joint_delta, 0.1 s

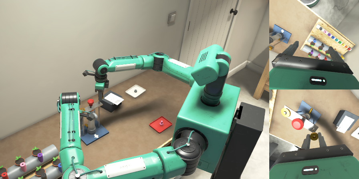R joints 78 30 -75 85 79 -98 -147, 661 -152 269, 0 0 -100, 34 -94 0, 28. L joints 91 47 -82 103 92 -98 55, 585 241 350, 0 0 -100, 0 100 0, 110. Torso joints 721. Base. Camera 14 989 1346, 28 -74 -61, -91 -41 7

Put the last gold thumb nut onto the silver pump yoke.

R499496499493498503496472 B500500500
